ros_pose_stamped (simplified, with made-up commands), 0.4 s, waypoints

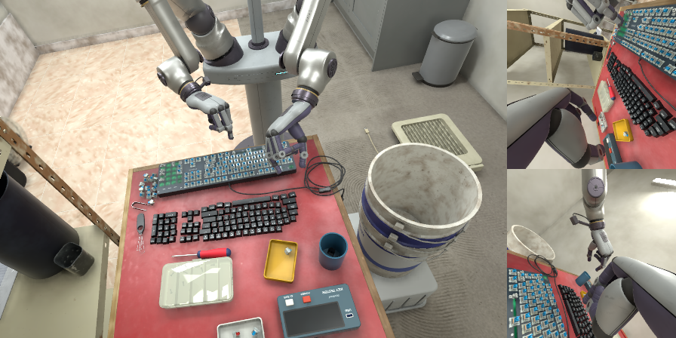R 571 -122 896, 50 25 -83, 54 66 52, 0, tips 24 49 88, 22 52 137, 5 36 98, -11 31 89. L 732 37 932, 70 11 -70, -25 96 -10, 21, tips 16 -21 137, 25 -81 138, 6 -36 98, -11 -30 88. Camera 1211 -14 1546, -62 -5 -79, 6 99 -11
right_pose: {position: {x: 0.5705, y: -0.1217, z: 0.8958}, orientation: {x: 0.353, y: 0.889, z: 0.217, w: 0.195}}
right_gripper: {position: 0.0000}
right_thumb: {thumb_x: 0.0238, thumb_y: 0.0486, thumb_z: 0.0883}
right_index: {index_x: 0.0224, index_y: 0.0520, index_z: 0.1371}
right_middle: {middle_x: 0.0055, middle_y: 0.0359, middle_z: 0.0984}
right_ring: {ring_x: -0.0109, ring_y: 0.0309, ring_z: 0.0886}
left_pose: {position: {x: 0.7320, y: 0.0373, z: 0.9324}, orientation: {x: -0.139, y: 0.912, z: 0.002, w: 0.386}}
left_gripper: {position: 0.0211}
left_thumb: {thumb_x: 0.0162, thumb_y: -0.0212, thumb_z: 0.1367}
left_index: {index_x: 0.0252, index_y: -0.0814, index_z: 0.1379}
left_middle: {middle_x: 0.0055, middle_y: -0.0360, middle_z: 0.0982}
left_ring: {ring_x: -0.0109, ring_y: -0.0303, ring_z: 0.0877}

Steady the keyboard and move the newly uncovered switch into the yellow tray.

finished: true
